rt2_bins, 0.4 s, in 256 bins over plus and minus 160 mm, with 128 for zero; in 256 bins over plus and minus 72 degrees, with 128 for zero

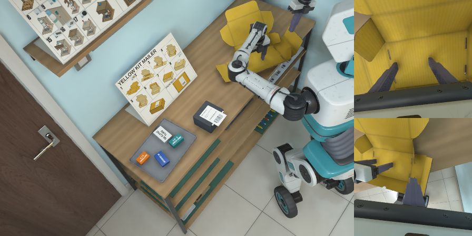R 561 -78 162, 0 25 -97, 2 -97 -25, 0. L 566 131 16, 9 0 -100, 1 -100 0, 91. Base. Camera -531 778 1400, 56 -6 -83, -34 -93 -15

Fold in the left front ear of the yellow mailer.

0 132 144 126 120 125 161 189 128 128 128 128 128 128 73 128 128 128
